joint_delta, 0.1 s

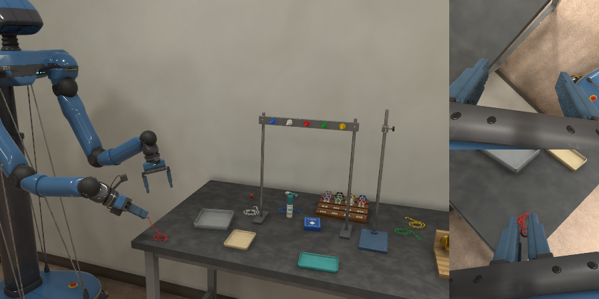R joints -8 31 67 39 -56 108, 737 -5 102, 56 61 -56, 83 -46 33, 15. L joints 6 22 98 2 -105 128, 597 260 98, 25 -1 -97, -71 -68 -17, 94. Torso joints 631. Base. Camera 1742 -1086 742, -50 83 -26, 86 51 0

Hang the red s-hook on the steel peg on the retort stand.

R496504539473471445498
